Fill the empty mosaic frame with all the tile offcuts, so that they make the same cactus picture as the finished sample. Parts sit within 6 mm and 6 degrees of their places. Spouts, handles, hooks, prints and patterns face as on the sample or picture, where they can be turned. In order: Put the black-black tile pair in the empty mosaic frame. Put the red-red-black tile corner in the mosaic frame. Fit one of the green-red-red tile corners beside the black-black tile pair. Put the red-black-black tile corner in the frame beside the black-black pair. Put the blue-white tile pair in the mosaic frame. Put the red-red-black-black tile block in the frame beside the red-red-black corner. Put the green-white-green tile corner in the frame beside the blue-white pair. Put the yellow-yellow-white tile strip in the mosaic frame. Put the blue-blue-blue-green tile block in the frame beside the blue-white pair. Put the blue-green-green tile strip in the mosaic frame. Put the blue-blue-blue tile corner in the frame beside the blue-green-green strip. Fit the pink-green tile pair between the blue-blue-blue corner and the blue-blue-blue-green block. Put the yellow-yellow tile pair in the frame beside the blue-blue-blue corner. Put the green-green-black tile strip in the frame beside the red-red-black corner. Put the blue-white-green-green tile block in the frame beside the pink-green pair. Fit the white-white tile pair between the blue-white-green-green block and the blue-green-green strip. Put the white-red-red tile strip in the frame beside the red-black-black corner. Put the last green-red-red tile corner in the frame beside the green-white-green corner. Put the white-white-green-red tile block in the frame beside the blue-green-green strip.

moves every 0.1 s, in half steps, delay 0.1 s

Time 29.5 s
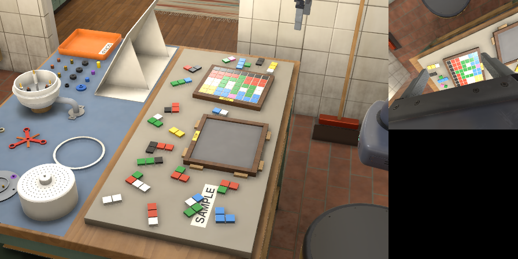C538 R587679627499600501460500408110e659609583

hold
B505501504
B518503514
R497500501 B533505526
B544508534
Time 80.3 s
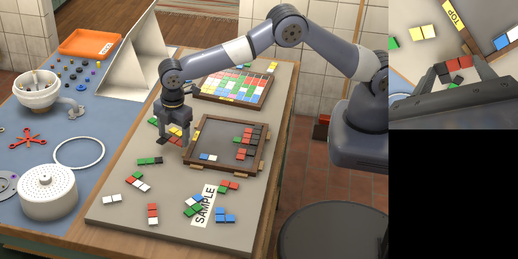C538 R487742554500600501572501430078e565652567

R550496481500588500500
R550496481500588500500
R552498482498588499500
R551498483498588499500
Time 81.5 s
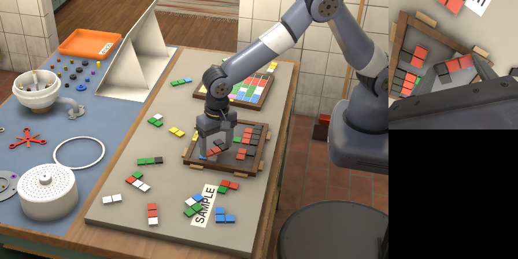C538 R518742541500600499406500465078e583632562

R549500483502582501500
R549502483502568501500
R547504484499554502500
R541510487499538502500
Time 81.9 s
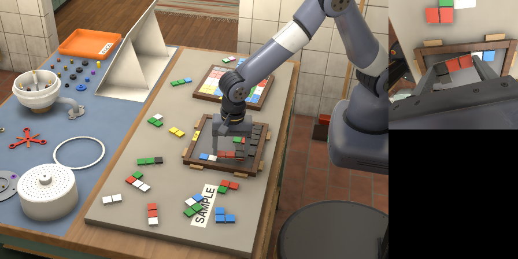C538 R527742537499600500401499512078e587629561

R531512490500524500500
R518508495
hold
hold
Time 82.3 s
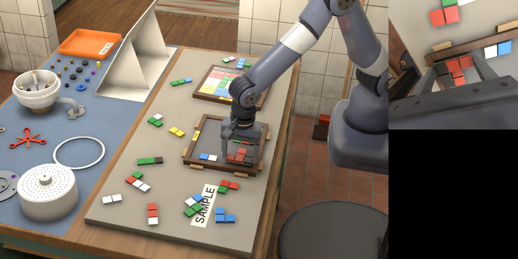C538 R533745535499600500404499527078e590628559

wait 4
R499500502
hold
R501498503500502500500
hold
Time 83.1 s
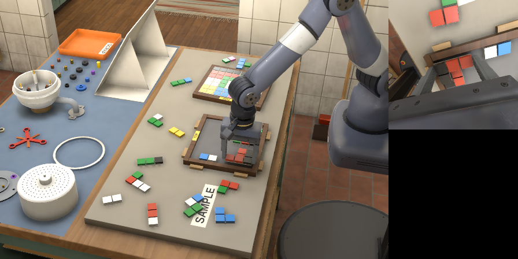C538 R532745535499600500404499526078e590628559

R502498501
R503502499
R503506499499500502500
R502508501
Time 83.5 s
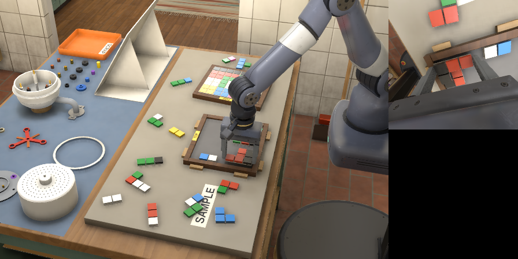C538 R532745535499600500404499527078e590628559

R502510501
R502510501
R502506501
hold
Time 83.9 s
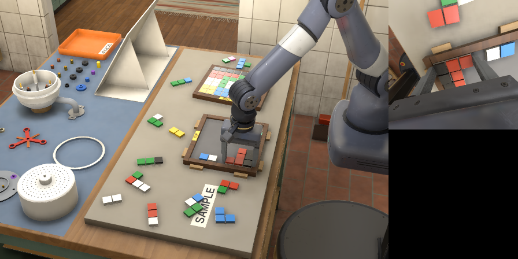C538 R532748535498600499404498527078e588629558

hold
R501498503
hold
R502498501500500500510
R502498501500500500506
hold
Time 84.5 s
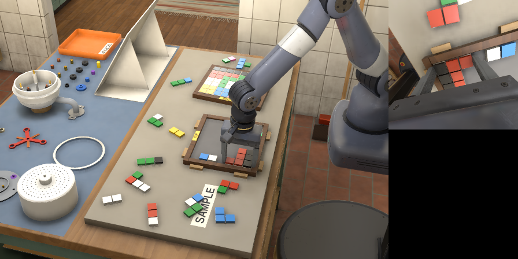C538 R532748535498600499404498527080e588629558

hold
hold
hold
R501486503
R498476504500498500500
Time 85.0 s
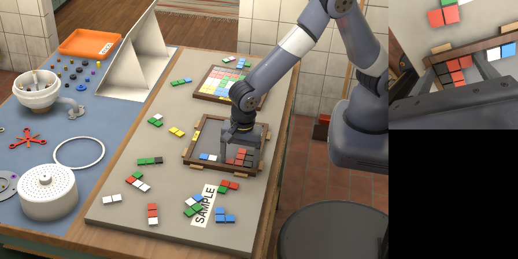C538 R532747535498600500404498527084e589629559

R483476519500492500500
R463486534498480499480
R446494548498462499500
R438498556500444500500
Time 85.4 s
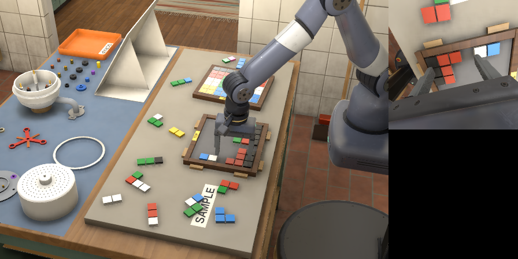C538 R527744539499600499401499517084e588629561

R435498558500426500500
R435498558500414500500
R437500557500410500500
R436500559500410500500
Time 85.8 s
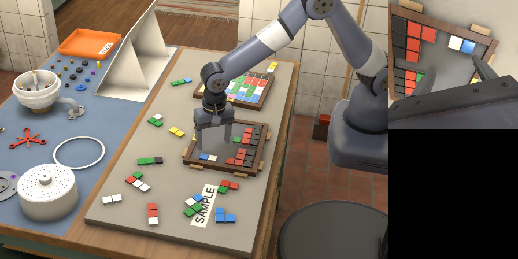C538 R510744553500600499412499452069e578636568

R435498558500410500500
R435498558499408502500
R437500557499408502500
R435498558501406503500
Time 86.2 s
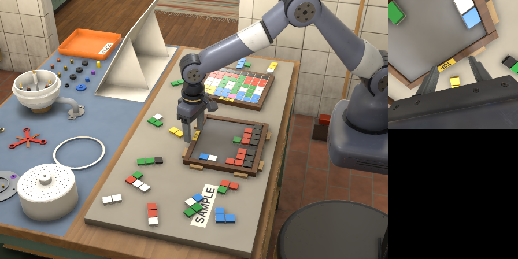C538 R496744566501600499461499408064e569644574

R434498560501406503500
R437498557502410501500
R435500558500408500500
R435502557499410502500
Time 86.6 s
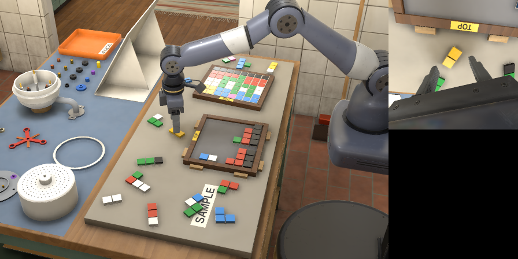C538 R481744579501600500530500405064e561657580

R439506554499422502500
R446508548499436502500
R460514537499452502500
R477514523501470503500
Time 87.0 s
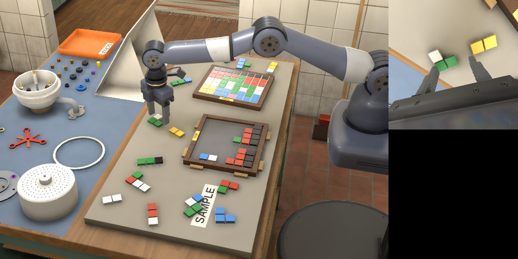C538 R470746589501600500572499430064e553675585

R490506509501488503500
hold
R502498501
hold
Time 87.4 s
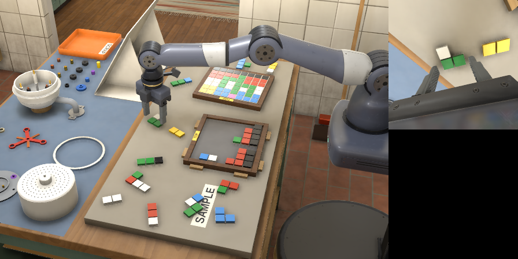C538 R468747590500600500575500434064e552679585

hold
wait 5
R503506499
R503514499
R502516501
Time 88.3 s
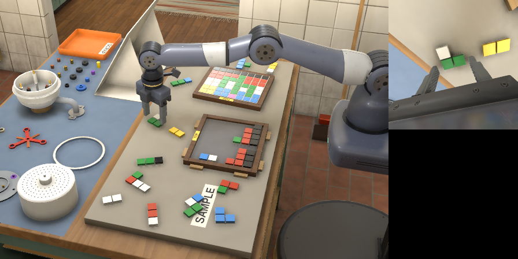C538 R468749590500600500575501434064e552679585

R502514501
R502508501
R504504502
hold
